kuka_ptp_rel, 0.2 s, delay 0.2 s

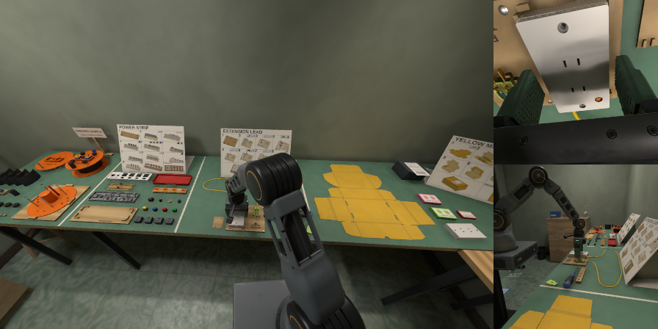R joints -23 41 104 0 36 29, 478 182 46, -1 0 -100, 10 99 0, 77. Torso joints 508. Base. Camera 25 162 745, 75 -4 -66, -6 -100 0

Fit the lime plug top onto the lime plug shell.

PTP_REL {A1 -0.25, A2 -1.49, A3 0.90, A4 0.01, A5 0.61, A6 0.24}
